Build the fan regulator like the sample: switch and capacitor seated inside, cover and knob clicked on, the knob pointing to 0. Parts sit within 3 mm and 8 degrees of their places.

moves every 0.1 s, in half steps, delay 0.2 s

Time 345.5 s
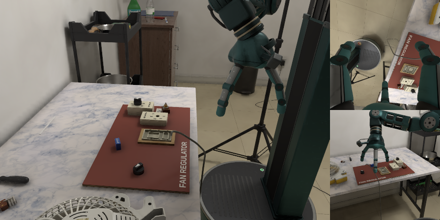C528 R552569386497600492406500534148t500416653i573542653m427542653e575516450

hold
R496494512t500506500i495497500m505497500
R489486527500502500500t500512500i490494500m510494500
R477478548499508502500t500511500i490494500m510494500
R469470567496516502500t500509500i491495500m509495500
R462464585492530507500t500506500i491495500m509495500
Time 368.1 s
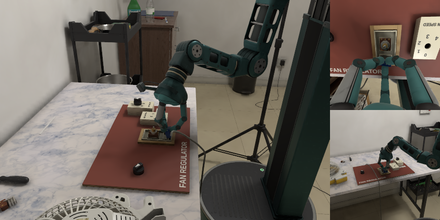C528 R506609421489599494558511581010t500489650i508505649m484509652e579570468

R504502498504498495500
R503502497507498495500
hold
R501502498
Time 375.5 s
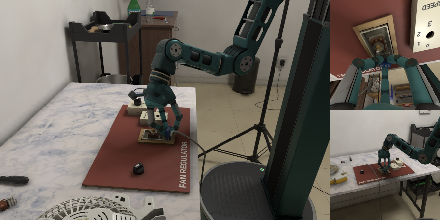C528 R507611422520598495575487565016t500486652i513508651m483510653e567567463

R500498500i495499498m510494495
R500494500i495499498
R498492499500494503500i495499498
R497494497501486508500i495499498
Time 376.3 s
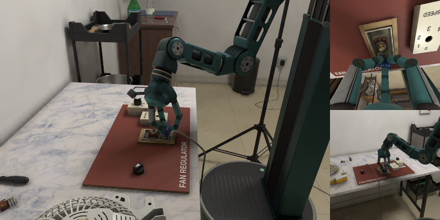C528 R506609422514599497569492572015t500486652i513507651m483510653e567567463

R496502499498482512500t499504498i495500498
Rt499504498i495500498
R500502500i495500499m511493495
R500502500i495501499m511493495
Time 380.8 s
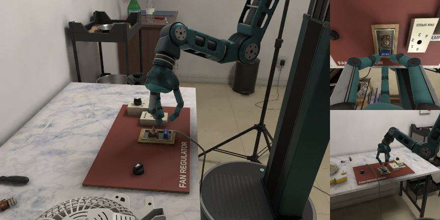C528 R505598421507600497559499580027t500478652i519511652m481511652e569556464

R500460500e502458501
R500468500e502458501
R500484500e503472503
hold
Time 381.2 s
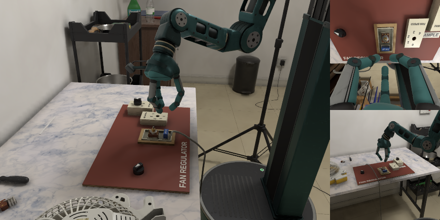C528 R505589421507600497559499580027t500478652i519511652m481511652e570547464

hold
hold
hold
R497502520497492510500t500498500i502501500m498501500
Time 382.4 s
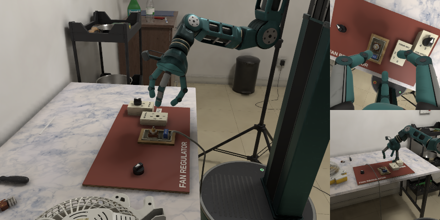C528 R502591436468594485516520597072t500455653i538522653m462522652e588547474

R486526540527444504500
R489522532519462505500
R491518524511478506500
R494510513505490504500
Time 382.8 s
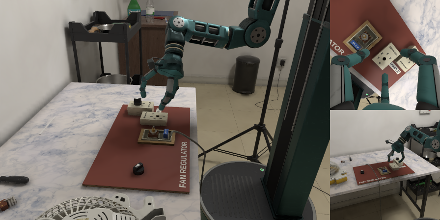C528 R499597445467594489469500595083t500450653i543525653m457525652e579546474

R496504505
hold
hold
R488504496504500485500
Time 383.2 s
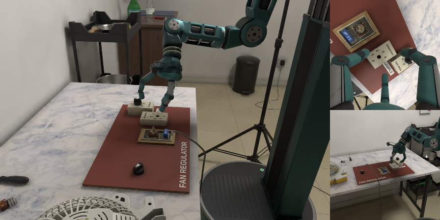C528 R498599449465593490459495591083t500450653i543525653m457525652e576545474

R475510493508500468500
R471526492510500459500
R475542493512500456500
R484548495510500465500
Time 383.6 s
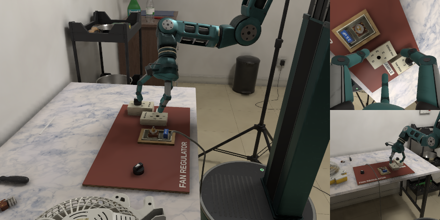C528 R496600448475597493459497591084t500450653i543525653m457525652e568543473

R493548497506500479500
R503544500
R503530500
R502516501
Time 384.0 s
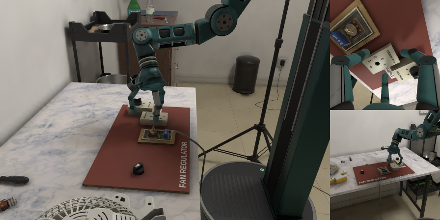C528 R492610447500600499458500591084t500450653i543525653m457525652e549535470

R500506500
Rt500505500i496497500m504498500
hold
R500500500t500505500m504498500
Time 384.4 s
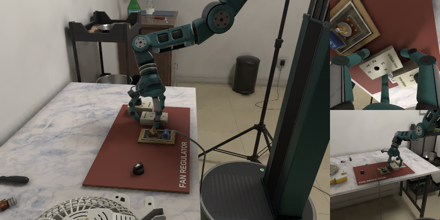C528 R493614447500600500458500591084t500450653i543525653m457525652e547534470

Rt500505500i496497500m504498500
Rt500505500i496497500m504498500
Rt500505500i496497500m504498500
Rt500505500i495497500m504498500
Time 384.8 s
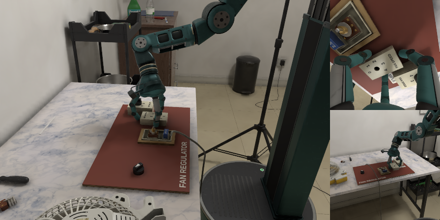C528 R493614447500600500458500591073t500456653i539523653m461523652e547534470

Rt500505500i495497500m504498500
Rt500505499i494496499m506496499
Rt500517495i479488493m521488493
Rt500527489i466481483m534480484
Rt500531487i463479480m538478480
Rm537479481
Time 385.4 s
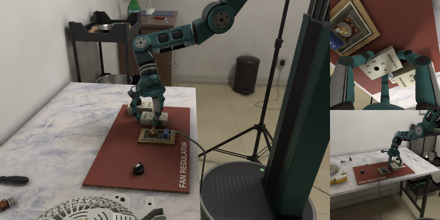C528 R493614447500600500458500591062t500462652i534520653m465520652e547534470

Rt500529488i465480482
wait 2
R501486498500494500500
R503472497500486503500
R505466491499470507500
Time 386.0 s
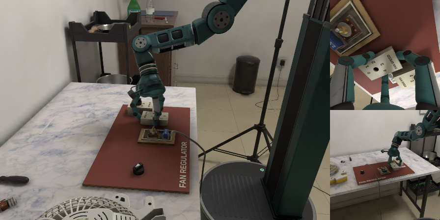C528 R493614447500600500458500591059t500463652i532519652m466520652e547534470

R508470486499450514500
R509474482498432522500
R510478478500422528500
R512482476503418531500
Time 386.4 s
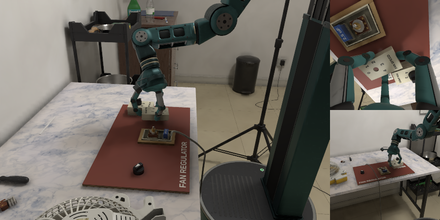C528 R494608445494600498440498580059t500463652i532519652m466520652e550535469

R513486477508418532500
R513488477512416530500
R512490476516416528500
R510492475518416525500
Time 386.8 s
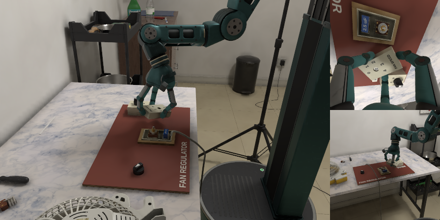C528 R495604441475597492408480535059t500463652i532519652m466520652e557539467

R510494475522416520500
R510496475526414516500
R508494473530414511500
R508494473530416504500
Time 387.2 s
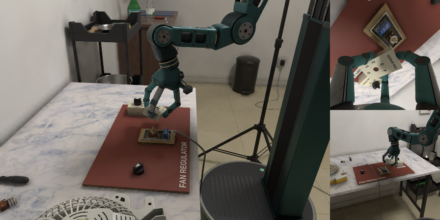C528 R497602436465593485411462474059t500463652i532519652m466520652e563541463

R507496472532416498500
R508498473532416492500
R507498475531416487500
R507500475529416483500
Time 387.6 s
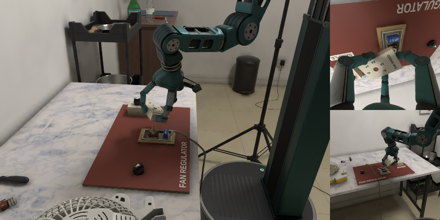C528 R499602430471594485446471421059t500463652i532519652m466520652e564540458

R506502474527416483500
R507504475522418482500
R508508478519424482500
R507522482512444489500
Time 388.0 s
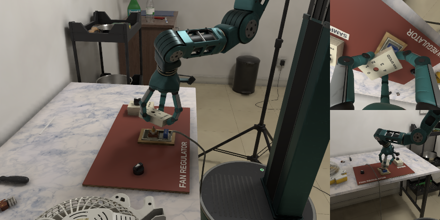C528 R501602425488599493500493400059t500463652i532519652m466520652e561537451

R505538491505466494500
R503538497i465481482m536478481
R500528500500496500500i465481482m536478481
R500516500i465481482m536478481
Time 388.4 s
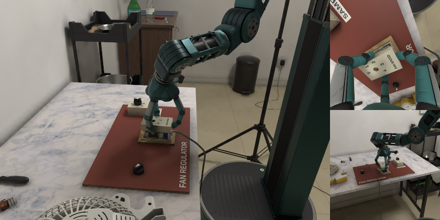C528 R503606422499600500540501409059t500463652i532519652m466520652e560535447

R500508500i465481482m536478481
Ri465481482m536477481
Ri465481482m536477481
Ri465481482m536477481
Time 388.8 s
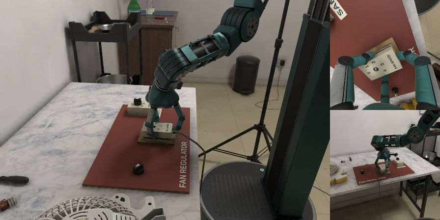C528 R503610421499600500542501409059t500463652i532519652m466520652e559535446

Ri465481482m536477481
Ri465481482m536477481
R502500501497500497500i465481482m536477481
R502502501i465481483m536477481
R502504501496500499500i465481483m536477481
R500506500i465481483m536477481
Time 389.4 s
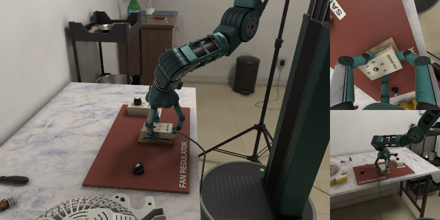C528 R503611422500600499542499409059t500463652i532519652m466520652e559535447

R499504502i465482483m536477481
Ri465482482m536477481
R497502503i465482482m536477480
R497502503i465482482m536477480
R499502502503500500500i465482483m536477481
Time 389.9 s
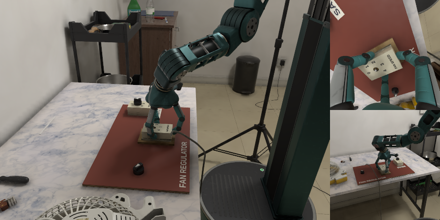C528 R503611422500600498542498409059t500463652i532519652m466520652e559535448

R501502498504500501500i465482483m536477481
Ri465482483m536477481
R500500500502500501500i465482483m536477481
Ri465482483m536477481
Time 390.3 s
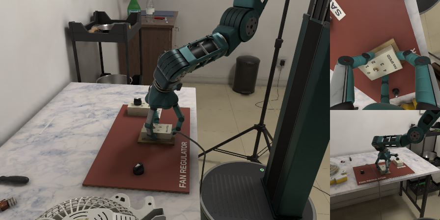C528 R503612422500600499542499409059t500463652i532519652m466520652e559535447

R500500500i465482483m536477481
R500502500t500533485i460479478m540474476
R500510500t500537483i457477474m544472472
R500518500t500537482i456477473m544472471
R502526501i456477473m544472471
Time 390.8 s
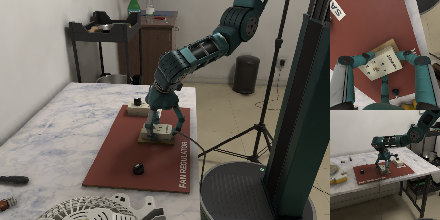C528 R503612422499600500542500409059t500463652i532519652m466520652e559535447

R502532501501500498500i456477473m544472471
R502532501i457475472m545474472
R500528500
R500514500
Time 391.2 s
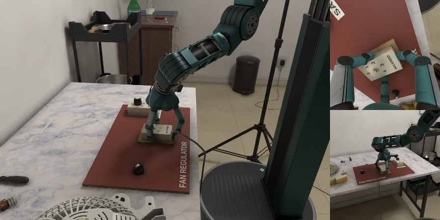C528 R503613422498600500542501409058t500464651i532518651m466519651e558534445

R502500501
R500496500
R500492500
hold
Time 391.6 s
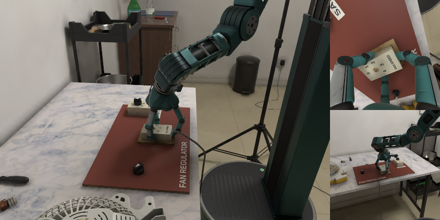C528 R503613422499600501542501409058t500463651i532518651m466519651e558534446

hold
hold
hold
R500502500
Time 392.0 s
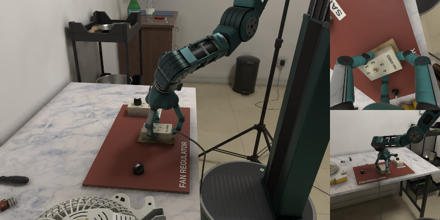C528 R503612422499600501542501409058t500463651i532518651m466519651e559535446

R503504500500500503500t500529488i466480482m536479482
R503504500t500510497i487493496m514492496
Rt500499500i500500501m500500501
Rt500499500i501500500m499500500
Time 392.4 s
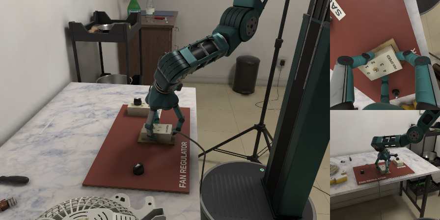C528 R503612422499600501542501409058t500463651i532518651m466520651e559535446

Rt500499500i501500500m499500500
Rt500499500i501501500m499501500
Rt500495500i505503500m496502500
Rt500492500i507504500m494503500
